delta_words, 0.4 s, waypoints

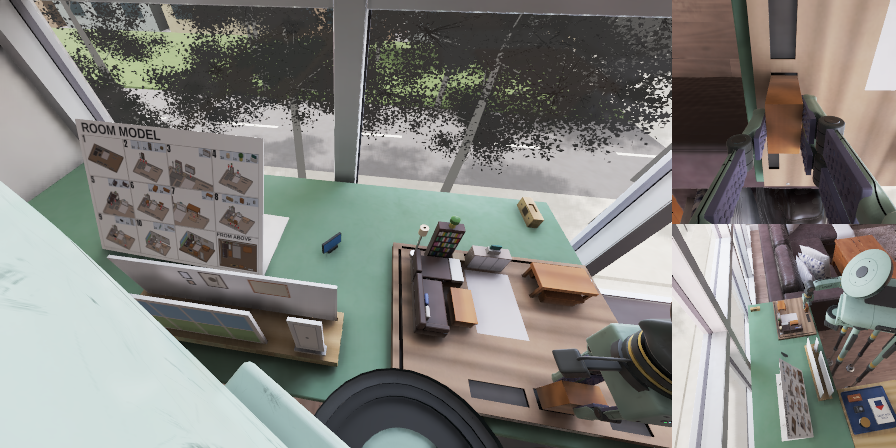R 346 427 61, 14 99 -2, 16 0 99, 27. Base. Head 34 48. Camera 515, 0 74 67, 100 0 0

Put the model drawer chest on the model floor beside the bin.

R down 7 close 10 B500500500 E499500
